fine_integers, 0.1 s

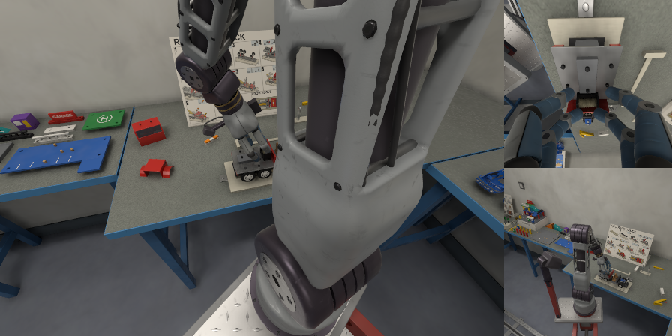R 581 -177 902, -21 -38 -90, 87 -50 1, 45, tips 18 -27 147, 18 34 146, -18 16 147, -18 -16 147. Base. Camera 299 134 1271, 48 -48 -73, -71 -70 0
58141,-17660,90244,24784,14284,-5559,4511,1840,-2713,14683,1842,3398,14646,-1842,1582,14667,-1842,-1621,14653,0,0,0

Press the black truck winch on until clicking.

58058,-17738,90395,25484,14699,-4317,2528,1840,-1866,14684,1842,2197,14647,-1842,1566,14673,-1842,-1565,14655,6,16,1
